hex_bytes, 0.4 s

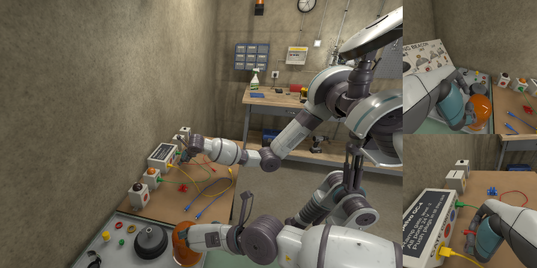R -133 770 1004, -56 83 -6, 35 30 88, 0, tips 25 42 133, 27 70 135, 9 56 78. L -11 583 409, -15 77 62, 97 0 23, 11, tips 24 -36 133, 26 -81 135, 8 -54 93. Base. Camera 803, 0 49 87, 100 1 0

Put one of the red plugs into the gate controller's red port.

8527E08277FD7E4807FFF8007F380D80081980D800800800800800800800800800E7A800800800800800800800800800800800800
